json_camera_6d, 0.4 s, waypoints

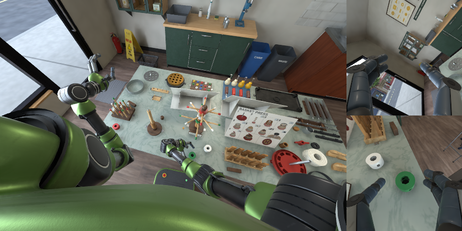R 137 293 908, 70 62 36, -45 77 -45, 81, tips 0 -50 145, 12 49 147, -12 49 147. L -348 -265 591, 4 -93 37, 41 35 84, 69, tips 0 44 146, 12 -43 147, -12 -43 147. Base. Camera 1009, 0 -50 -87
{"right": {"position": [0.137, 0.293, 0.908], "rotation": [0.552, -0.154, -0.819, -0.451, 0.772, -0.448], "gripper": 0.081, "thumb": [0.000, -0.050, 0.145], "index": [0.012, 0.049, 0.147], "middle": [-0.012, 0.049, 0.147]}, "left": {"position": [-0.348, -0.265, 0.591], "rotation": [0.913, -0.113, -0.391, 0.405, 0.350, 0.845], "gripper": 0.069, "thumb": [0.000, 0.044, 0.146], "index": [0.012, -0.043, 0.147], "middle": [-0.012, -0.043, 0.147]}, "base": [0.000, 0.000, 0.000]}

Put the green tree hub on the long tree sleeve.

{"right": {"position": [0.139, 0.298, 0.917], "rotation": [0.552, -0.154, -0.819, -0.451, 0.772, -0.448], "gripper": 0.078, "thumb": [0.000, -0.047, 0.145], "index": [0.012, 0.047, 0.147], "middle": [-0.012, 0.047, 0.147]}, "left": {"position": [-0.348, -0.265, 0.591], "rotation": [0.914, -0.113, -0.391, 0.405, 0.350, 0.845], "gripper": 0.069, "thumb": [0.000, 0.045, 0.146], "index": [0.012, -0.042, 0.147], "middle": [-0.012, -0.042, 0.147]}, "base": [0.000, 0.000, 0.000]}
